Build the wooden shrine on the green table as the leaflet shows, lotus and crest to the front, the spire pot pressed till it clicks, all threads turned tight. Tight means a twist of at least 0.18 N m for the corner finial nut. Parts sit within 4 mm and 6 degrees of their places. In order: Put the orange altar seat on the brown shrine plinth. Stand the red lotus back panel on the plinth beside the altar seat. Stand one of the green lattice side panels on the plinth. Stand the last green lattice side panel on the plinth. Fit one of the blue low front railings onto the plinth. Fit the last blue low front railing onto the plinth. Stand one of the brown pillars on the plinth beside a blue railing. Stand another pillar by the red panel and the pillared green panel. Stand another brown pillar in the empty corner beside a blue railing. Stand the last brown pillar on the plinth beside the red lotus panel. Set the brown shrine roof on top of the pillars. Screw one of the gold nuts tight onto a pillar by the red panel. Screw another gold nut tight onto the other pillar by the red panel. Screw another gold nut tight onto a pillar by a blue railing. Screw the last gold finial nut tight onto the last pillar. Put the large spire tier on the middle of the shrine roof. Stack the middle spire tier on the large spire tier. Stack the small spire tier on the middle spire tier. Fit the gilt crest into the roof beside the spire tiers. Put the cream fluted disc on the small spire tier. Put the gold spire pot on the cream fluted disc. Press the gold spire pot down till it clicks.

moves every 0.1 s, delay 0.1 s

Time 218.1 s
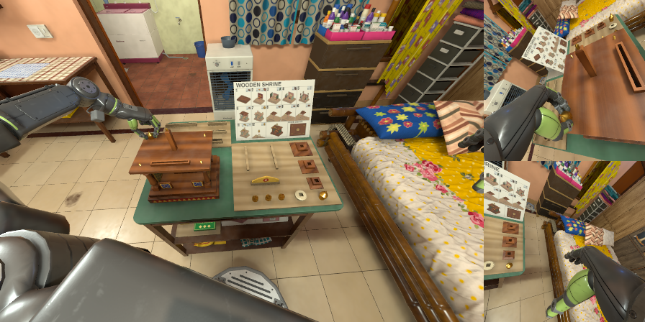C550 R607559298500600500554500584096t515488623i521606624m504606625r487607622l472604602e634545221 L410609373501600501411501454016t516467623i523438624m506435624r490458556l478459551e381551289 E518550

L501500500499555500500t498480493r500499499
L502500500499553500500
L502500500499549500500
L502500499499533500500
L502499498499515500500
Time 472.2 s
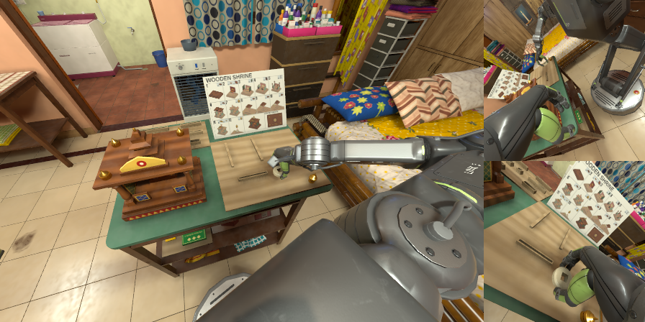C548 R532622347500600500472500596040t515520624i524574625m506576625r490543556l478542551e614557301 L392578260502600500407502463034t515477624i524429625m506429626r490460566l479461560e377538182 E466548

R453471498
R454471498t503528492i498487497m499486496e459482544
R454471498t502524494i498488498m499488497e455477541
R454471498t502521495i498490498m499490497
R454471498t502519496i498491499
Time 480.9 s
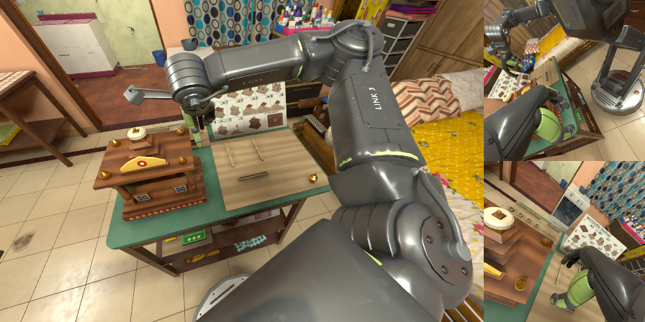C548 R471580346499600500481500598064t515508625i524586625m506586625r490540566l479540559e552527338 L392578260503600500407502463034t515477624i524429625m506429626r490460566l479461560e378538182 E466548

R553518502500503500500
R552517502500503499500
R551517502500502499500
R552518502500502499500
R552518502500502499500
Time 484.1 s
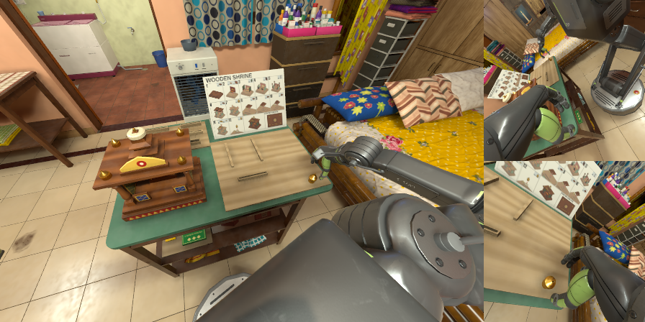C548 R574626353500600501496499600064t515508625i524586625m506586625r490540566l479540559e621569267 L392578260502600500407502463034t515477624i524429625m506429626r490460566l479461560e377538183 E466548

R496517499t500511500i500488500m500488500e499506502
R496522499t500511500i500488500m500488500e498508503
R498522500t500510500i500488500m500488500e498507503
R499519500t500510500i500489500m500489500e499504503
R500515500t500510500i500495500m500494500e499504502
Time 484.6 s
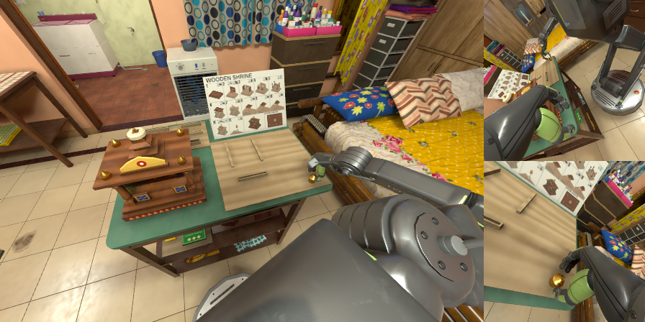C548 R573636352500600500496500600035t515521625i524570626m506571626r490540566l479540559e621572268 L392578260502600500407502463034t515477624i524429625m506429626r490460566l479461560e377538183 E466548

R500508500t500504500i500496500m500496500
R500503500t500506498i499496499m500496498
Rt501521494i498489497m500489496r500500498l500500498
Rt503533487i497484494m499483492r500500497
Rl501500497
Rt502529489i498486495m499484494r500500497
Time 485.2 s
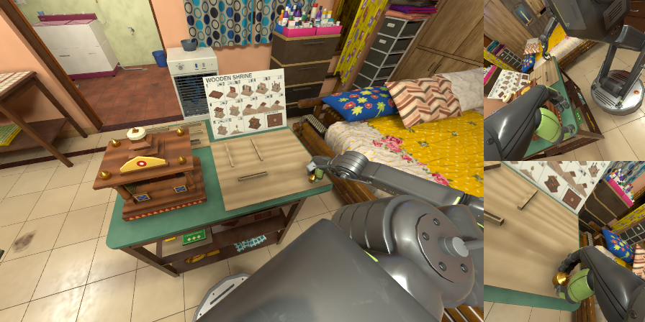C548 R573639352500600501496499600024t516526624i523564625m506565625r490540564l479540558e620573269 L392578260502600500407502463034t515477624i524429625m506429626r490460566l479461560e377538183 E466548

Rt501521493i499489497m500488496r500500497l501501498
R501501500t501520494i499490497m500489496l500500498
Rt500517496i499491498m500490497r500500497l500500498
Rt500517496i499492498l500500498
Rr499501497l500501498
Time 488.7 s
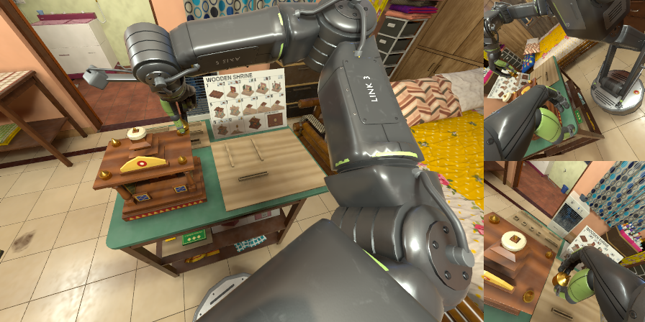C548 R456568345501600504477497597025t515524625i524563626m506565626r490543556l478542551e538517334 L392578260502600500407502463034t515477624i524429625m506429626r490460566l479461560e378538182 E466548

R455473497500497501500m500495498
R457475498501498501500t500508498r500499501l501499501
R460478498501498501500t500510498m500494498
R467487498501498501500t500513497i499495499m500493498
R474501498t501516496i499494498m500492497r499501499
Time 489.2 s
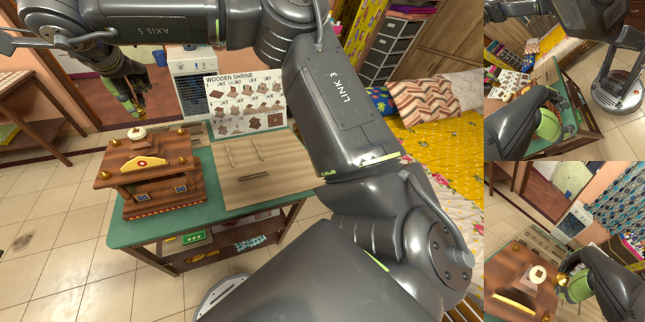C548 R432556343502600504472496596025t515524625i524563626m506565626r490542557l479541552e516513326 L393578260502600500407502463034t515477624i524429625m506429626r490460566l479461560e378538182 E466548

R484512499l500501499
R494515500500499500500t501514497
R500512500
R502507500
hold
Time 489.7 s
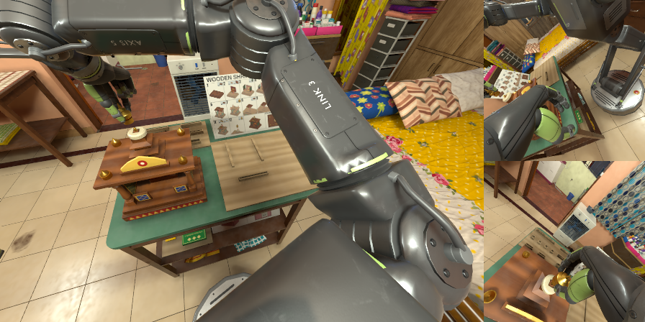C548 R424560343502600505470496595024t515525625i524563625m506565626r489543556l478542551e508516324 L393578260502600500407502463034t515477624i524429625m506429626r490460566l479461560e379538182 E466548

hold
hold
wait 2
R504498499
hold
hold
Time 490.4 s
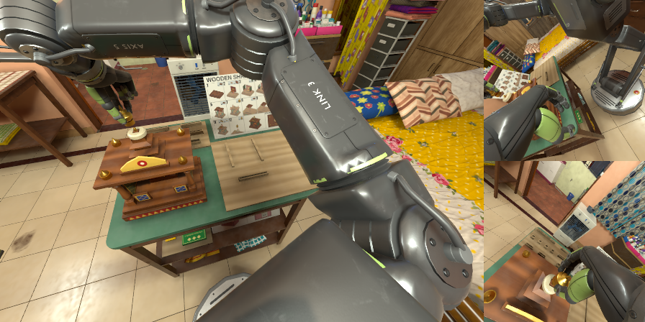C548 R424561343502600505471496595024t515525625i524563625m506565626r489543556l478542551e509516324 L393578260502600500407502463034t515477624i524429625m506429626r490460566l479461560e378538182 E466548

hold
R501501499504501497500
R502504499507501495500
R502506499505501496500
R502508499502500498500
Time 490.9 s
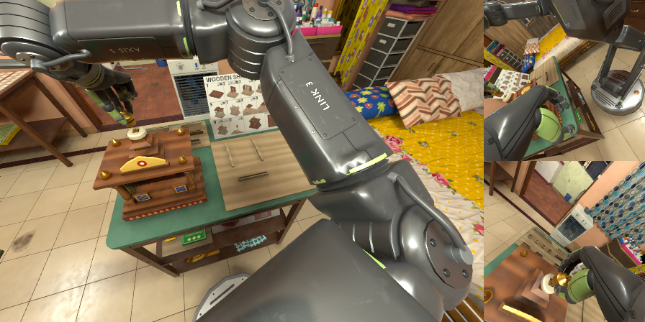C548 R424562343505599510471492595024t515525625i524563625m506565626r489543556l478542551e507516323 L393578260502600500407502463034t515477624i524429625m506429626r490460566l479461560e378538182 E466548

R502509500
R502508500
R502504500
hold
hold
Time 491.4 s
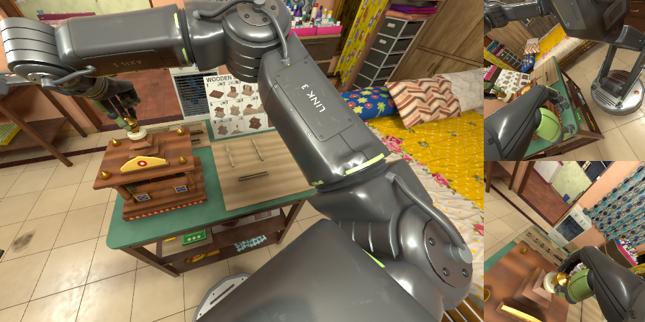C548 R424566343507599512471491595024t516525625i524563625m506565626r489543556l478542551e506517323 L393578260502600500407502463034t515477624i524429625m506429626r490460566l479461560e378538182 E466548

R502502499
R502505499
R502507500
R502508499
R502511499
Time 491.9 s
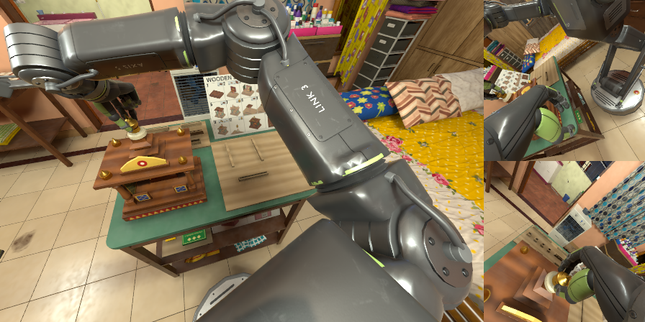C548 R424567343507599512471491595024t516525625i524563625m506565626r489543556l478542551e506518324 L393578260502600500407502463034t515477624i524429625m506429626r490460566l479461560e378538182 E466548

R502512499t501515496m500490496
R502511500t501517495i498492498m500489496
Rt500512496m500490496
R502501499t500510497m499492497
Ri499496499
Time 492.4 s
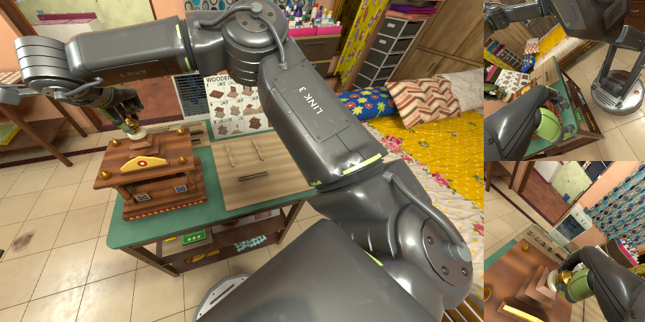C548 R425570343507599512471491595017t516530623i523560625m506563624r489543556l478542551e506519324 L393578260503600500407502463034t515477624i524429625m506429626r490460566l479461560e378538182 E466548

Rt499509498
R502498499t499508498m500493498
R502494499t499507498i500496499
R502494499t499506499i500497499m500494499
Rt499504499i500498499m500495498
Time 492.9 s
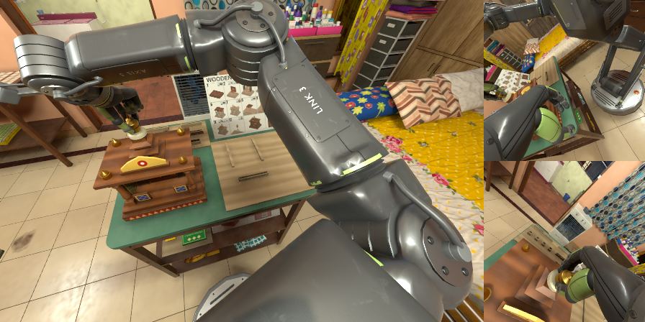C548 R425570343507599511471491595017t516530623i523561625m506563625r489543556l478542551e506519324 L393578260503600500407502463034t515477624i524429625m506429626r490460566l479461560e379538182 E466548

Rt499503500i500499500m500496499
Rt498501500i499500500m500497499r500500501l500499501
Rt499500500i500501500r500499502l501499502
R502500500t499500500m500498499r500499503l501499503
R502502500t499499500r500499504l501499503
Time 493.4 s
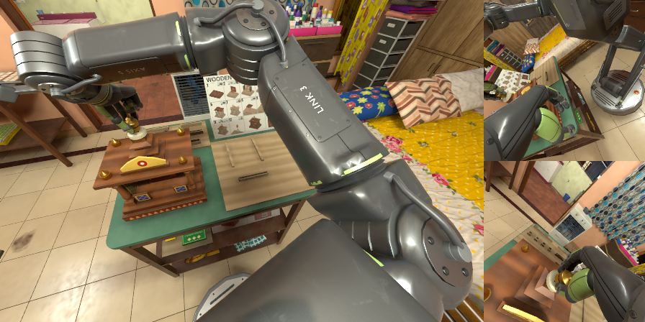C548 R425569343507599511471491595019t515528624i523562625m506564626r490543557l478541552e506518324 L393578260502600500407502463034t515477624i524429625m506429626r490460566l479461560e379538182 E466548

R501504499r500499504l500499503
R501505499l500499503
Rt500503499i500499500
Rt501505499i499498500m500497499l501500500
Rt501506499i499497500m500496499r500500498l501501498
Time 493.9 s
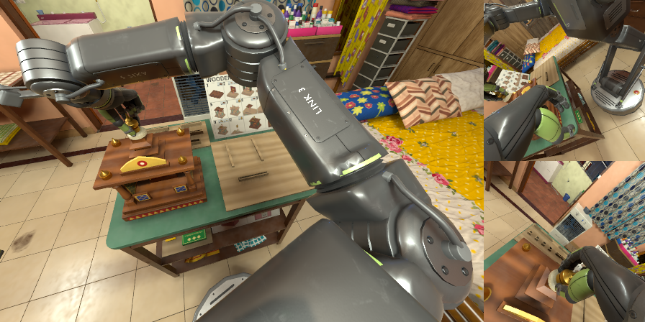C548 R425571343507599512471491595021t515528624i524562625m506564625r490541562l478540557e506519324 L393578260502600500407502463034t515477624i524429625m506429626r490460566l479461560e378538182 E466548

Rr500500497
Rt500503499l500500498
R502497500t500502499i500499499m500497499r500501498l500500498
R502495500t500501500m500498499l500500499
R502494499t499500500r500500501l500500501
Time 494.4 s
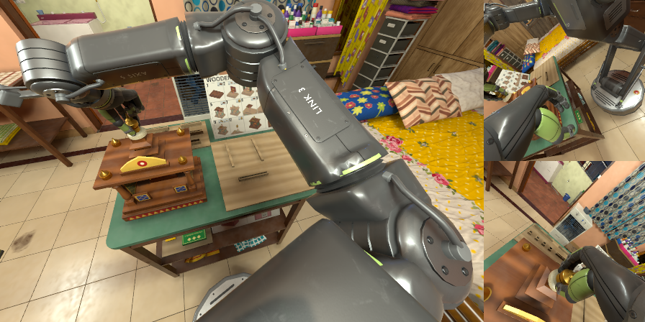C548 R425571343507599511471491595019t515529624i523562625m506563625r490541559l478540554e506519324 L393578260502600500407502463034t515477624i524429625m506429626r490460566l479461560e378538182 E466548

Rt500502500r500499502
Rt500503499m500497499
Rt500504499i500498500m500496499l501500500
R501499500r500501499
R501502500t500505499m500495498l501500499
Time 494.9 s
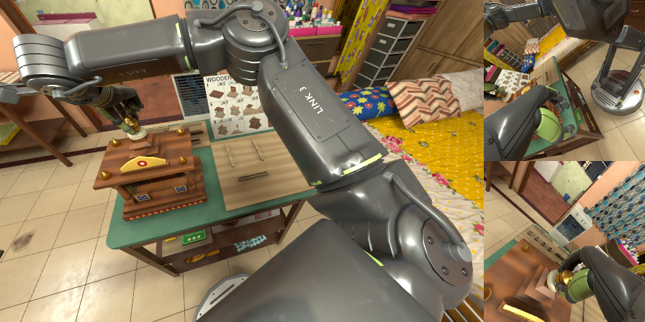C548 R425570343507599511471491595019t515528624i524562625m506564625r490541561l478540555e506519324 L393578260502600500407502463034t515477624i524429625m506429626r490460566l479461560e378538182 E466548

R502505500t500504500m500496499
R502504499t500502500i500499500m500497499
R502502499t500501500l500500501
Rm500498499r500499501
Rt499500500i500500499r500499502l500500502
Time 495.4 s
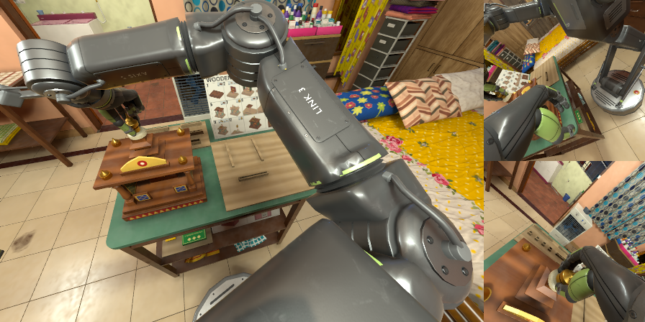C548 R424571343507599512471491595019t515528624i524561625m506563625r490542560l478540555e506519324 L393578260502600500407502463034t515477624i524429625m506429626r490460566l479461560e378538182 E466548

Rr500499503
R502498499l501499502
R502495499i500500501m500498500r500500502
R502494499t500501499
Ri500499500
hold
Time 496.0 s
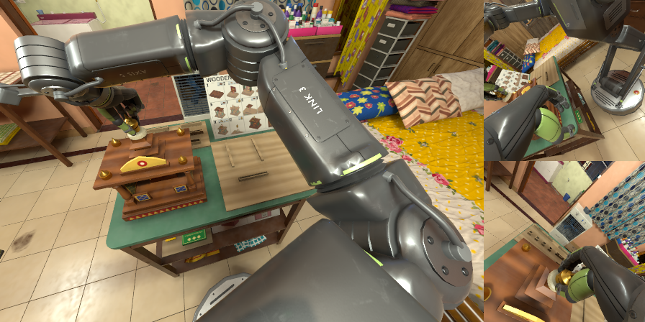C548 R425570343507599511471491595021t514528624i524562626m506564626r490541563l479539557e506519324 L393578260503600500407502463034t515477624i524429625m506429626r490460566l479461560e378538182 E466548

hold
Rt500501500
Rm500499500
Rt500499500i500501500m500501500
Rt500497500i500503500m500503500
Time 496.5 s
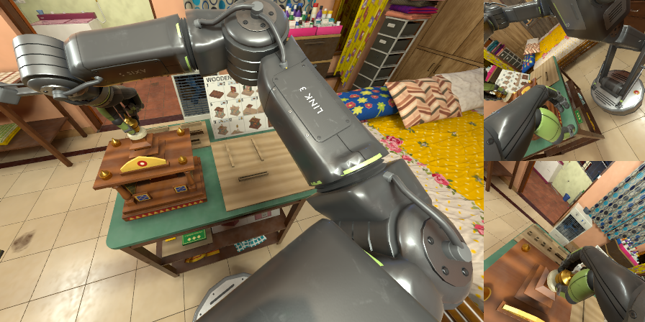C548 R425570343507599511471491595021t514527624i524562625m506564626r490541563l479539557e506519324 L393578260502600500407502463034t515477624i524429625m506429626r490460566l479461560e378538182 E466548

Rt500495500i500506500m500505500
R501499500t500492500i500511500m500511499r500500501l500500501
Rt500495500m500508499r500500502l500500502
hold
hold
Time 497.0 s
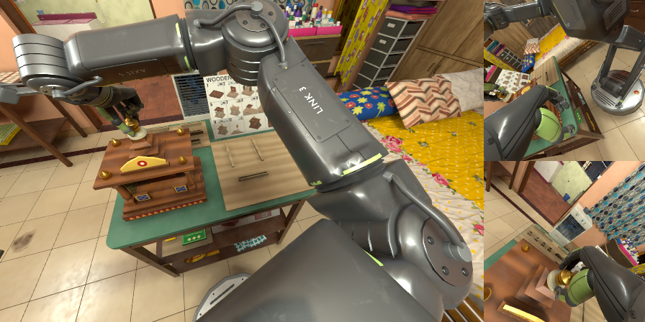C548 R424570343507599511471491595038t514520624i524572625m506574625r490541564l479539558e506519324 L393578260502600500407502463034t515477624i524429625m506429626r490460566l479461560e378538182 E466548

hold
hold
R503495500497500502500
R504491501494500504500r500500501
R505489502493500504500
R505489501493500504500
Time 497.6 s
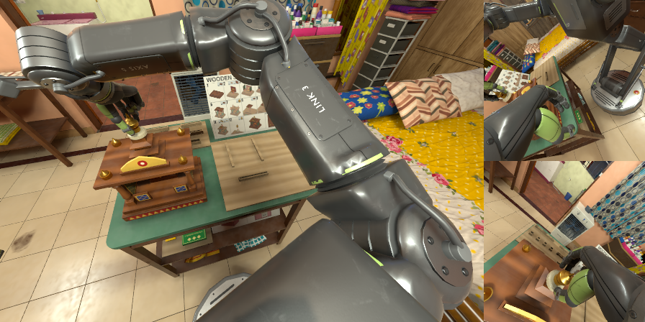C548 R425569343505600507471494596040t514520624i524574625m506575625r490541565l479539559e508519325 L393578260503600500407502463034t515477624i524429625m506429626r490460566l479461560e379538182 E466548

R504493500496500503500
R502496500
hold
hold
hold
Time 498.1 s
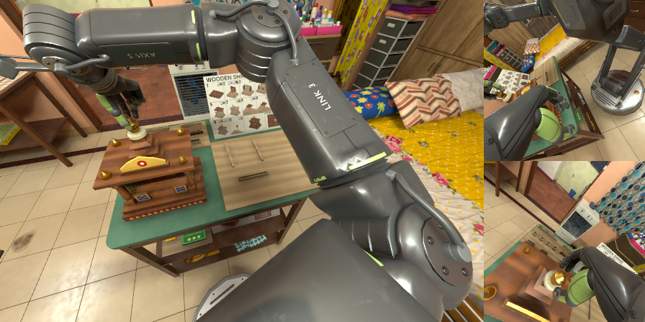C548 R425566343501600501471499596040t514520624i524574625m506575625r490541566l479539559e510518327 L393578260502600500407502463034t515477624i524429625m506429626r490460566l479461560e378538182 E466548

hold
R502500500
hold
R502500500
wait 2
Rt501504500i499495500m500496500
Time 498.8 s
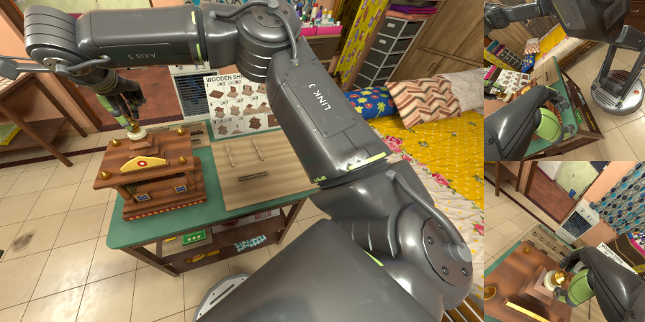C548 R426566343501600501471499596040t514520624i524574625m506575625r490541566l479539559e510519327 L393578260502600500407502463034t515477624i524429625m506429626r490460566l479461560e378538182 E466548

Rt501511500i499488500m500488500
hold
Rt500502500i500499500m500499500
Rt501514496i499494497m500496497r500500498l500500499
Rt503529489i498487495m500489494r500500497l500500497
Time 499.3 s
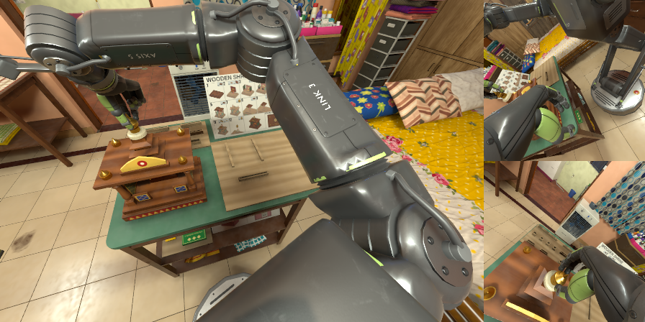C548 R426566343501600501471499596027t515526624i524567626m506567625r490541566l479539559e510519327 L393578260502600500407502463034t515477624i524429625m506429626r490460566l479461560e378538182 E466548

Rt504536484i498481493m499484492l501500497
Rt505534485r500500497
Rt505535485i497479493m499482493r500500497l501501498
Rm500482493l500500498
Ri496479493r500500497l500500498
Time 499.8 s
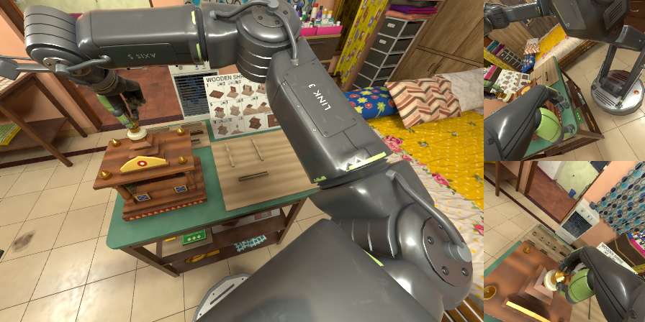C548 R426566343501600501471499596021t514530623i525567625m505565624r490541562l479539556e510519327 L393578260502600500407502463034t515477624i524429625m506429626r490460566l479461560e378538182 E466548

Rt506535484l500500498
Rt505529486r500500497l500501498
Rt505528487i498481493m500481491l500501498
R501506499i498483494m500483492r500501498
R501509499t504527488m500484493l500501499
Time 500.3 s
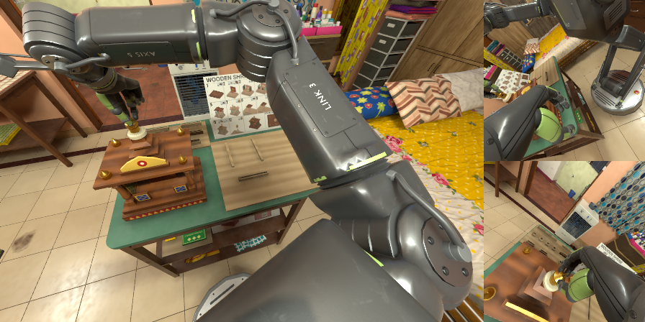C548 R425565344500600501471499596013t515535622i524563625m505563625r490540558l479540552e510518327 L392578260502600500407502463034t515477624i524429625m506429626r490460566l479461560e378538182 E466548

R501512499t503525490i497486495m500486494r499501499
R501514499t503522492i497487496m501487495r499501499l500501499
R501517499t503520492i498488496m501488495
R501519499t503519493i498489497m501489496r500501499
R500520499t502518494m500490496r500501499
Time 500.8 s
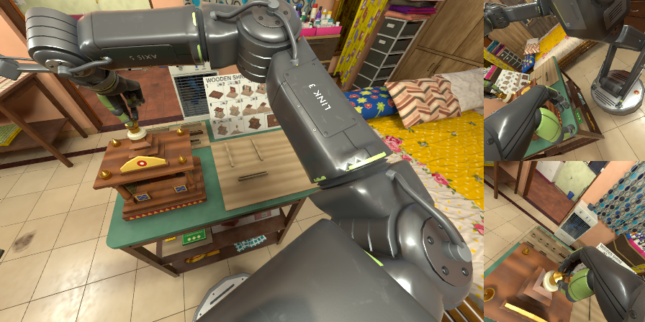C548 R425566344499600503472497596013t515535622i524562625m506563625r490542556l478542551e510519328 L392577260502600500407502463034t515477624i524429625m506429626r490460566l479461560e377538183 E466548

R500520499m500489496
Rt502519493
Rt503520492i498488496m500488495
Rt503523491i498487496m500487495
R500517499t503524490i498486495m500486494
R500513499t504525489i497485495
R500508499t504525490i497486495
R500504499t503524490
R501500499t503523491i498487496m500487495
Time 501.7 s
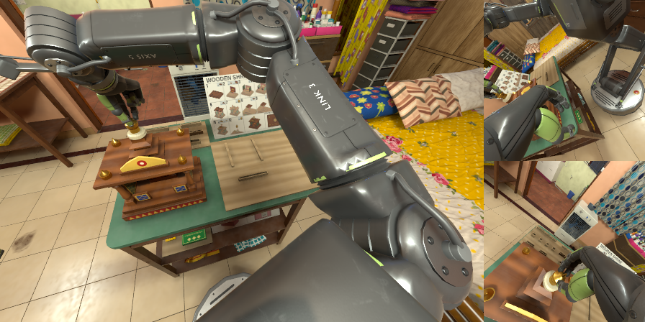C548 R425565344500600502472498596013t515535623i524562625m505563625r490543556l478542551e510519327 L392578260502600500407502463034t515477624i524429625m506429626r490460566l479461560e378538183 E466548

R501496499t503521492i498488496m500488495
R501495499t503519493i498489496m500489495
Rt503517494i498491497m500491496
Rt502514496i498493498m501493497
Rt502513496i499493498
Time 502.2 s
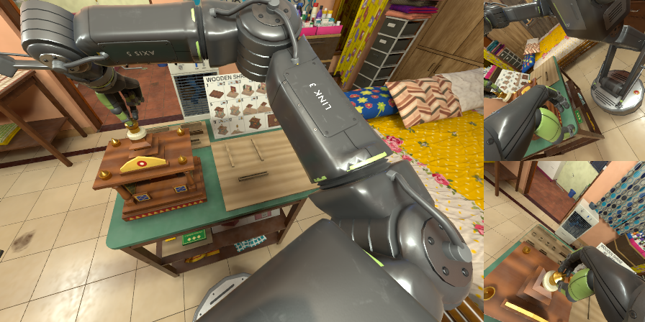C548 R426565343501600501471499596014t515534623i524562625m505563625r490543556l478542551e510518326 L393578260502600500407502463034t515477624i524429625m506429626r490460566l479461560e378538182 E466548

Rt502510497i499494499m501495498
Rt501504499i500498500m500497499
Rt500499500i500501500m499500500
Rt500498500i500503500m499503500
R501498499t500496500i500505500m499505500
Rt500489500i500510500m500510500r500500503l500499503
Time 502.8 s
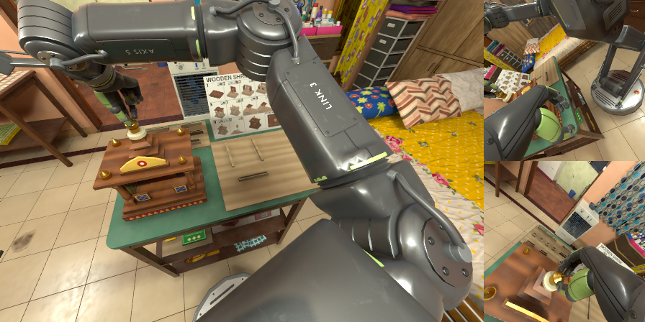C548 R426564343501600501471499596017t515532624i524563625m505564626r490543556l478542551e510518326 L393578260502600500407502463034t515477624i524429625m506429626r490460566l479461560e378538182 E466548

Ri500508500r500499504
Rm501505500r500498507l501498506
Rl500499504
Rr500501504l500500503
R502498499r500500502l500500502
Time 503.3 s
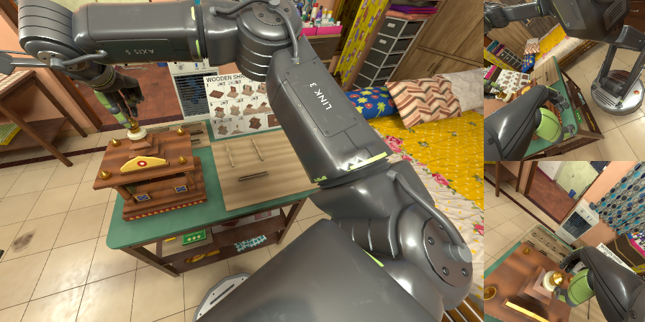C548 R426564343501600501471499596037t515521624i524573625m506573626r490541563l478540557e510518326 L393578260502600500407502463034t515477624i524429625m506429626r490460566l479461560e378538182 E466548

R502491500r500500502
R502481500
R502473499l501500501
R503467499r500499501
R513468495
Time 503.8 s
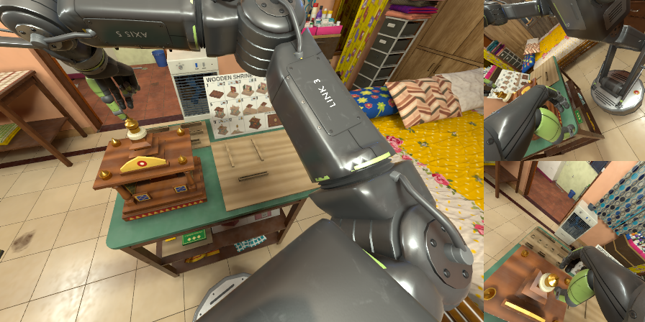C548 R426556343501600501471499596038t515521624i524573625m506573626r490541565l479540559e510515325 L393578260502600500407502463034t515477624i524429625m506429626r490460566l479461560e378538182 E466548

R525472489l500500501
R536482484
R544491481
R546496480e539490506
R547497479
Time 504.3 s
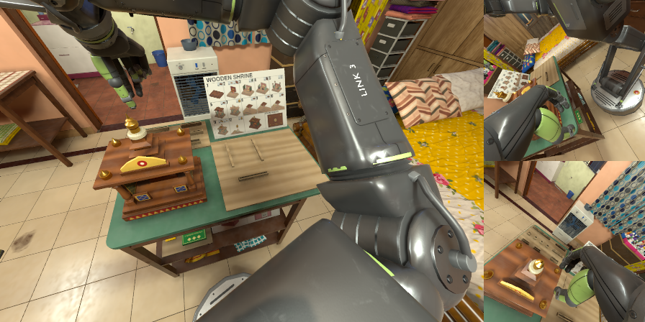C548 R442546336500600501471499596038t515521624i524573625m506573626r490540566l479540560e523508326 L393578260503600500407502463034t515477624i524429625m506429626r490460566l479461560e378538182 E466548

R546498479
R546498479
R543498480499500500500
R540498482
R533504486
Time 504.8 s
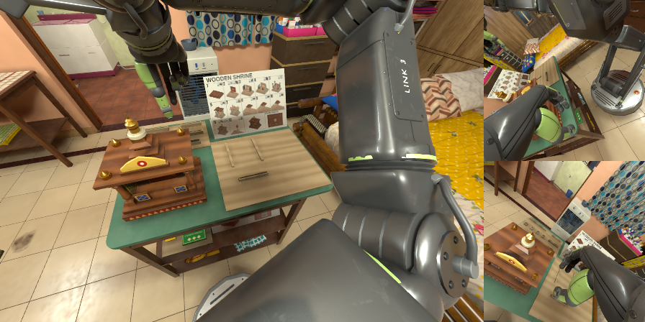C548 R465545326500600501471499596038t515521624i524573625m506573626r490540566l479540560e543506328 L392578260503600500407502463034t515477624i524429625m506429626r490460566l479461560e378538182 E466548

R525511489
R515516493
R507516497
R503511499
hold
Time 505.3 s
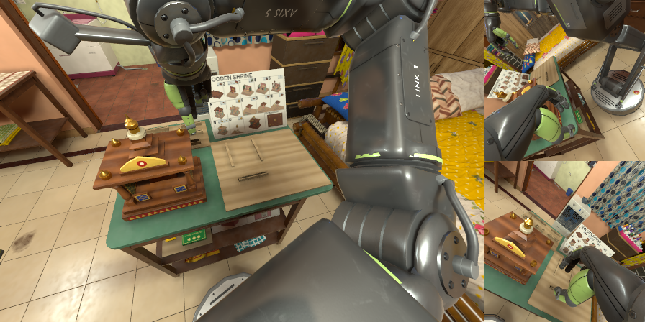C548 R474551322500600501471499596038t515521624i524573625m506573626r490540566l479540560e551508329 L392578260502600500407502463034t515477624i524429625m506429626r490460566l479461560e378538182 E466548

hold
hold
hold
hold
hold
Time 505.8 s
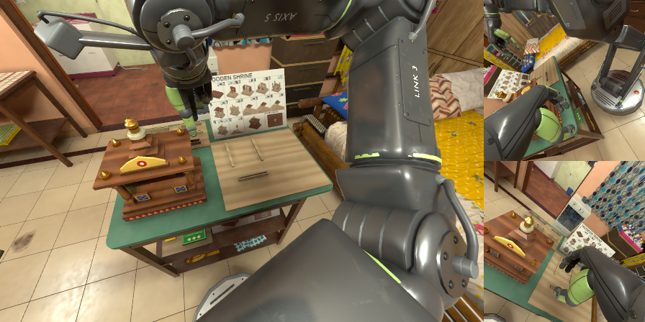C548 R474552322500600501471500596038t515521624i524573625m506573626r490540566l479540560e551509330 L392578260502600500407502463034t515477624i524429625m506429626r490460566l479461560e378538182 E466548

hold
hold
hold
hold
hold
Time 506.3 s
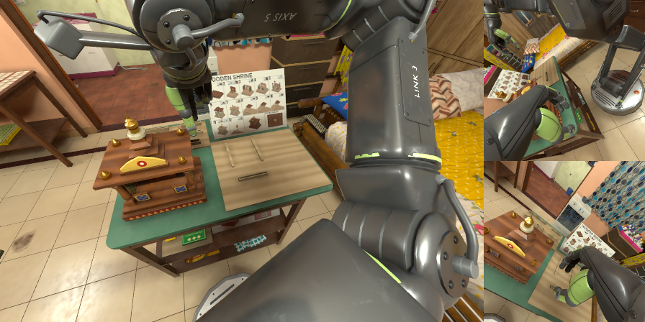C548 R474552322500600501471500596038t515521624i524573625m506573626r490540566l479540560e551509329 L392578260502600500407502463034t515477624i524429625m506429626r490460566l479461560e378538182 E466548

done
